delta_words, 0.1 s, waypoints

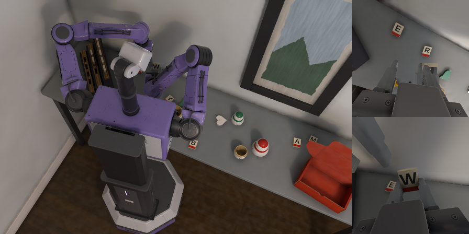R -77 1453 1069, 3 45 89, 100 3 -4, 35. L -132 1385 1099, 6 100 7, 99 -5 -15, 53. Base. Camera 1595, 2 88 48, 100 -2 0

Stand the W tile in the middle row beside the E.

R left 14 down 11 away 7 tipaway 6 ccw 3 tipright 2 close 10 L right 42 down 19 near 6 tipnear 5 ccw 8 tipleft 3 B500500500
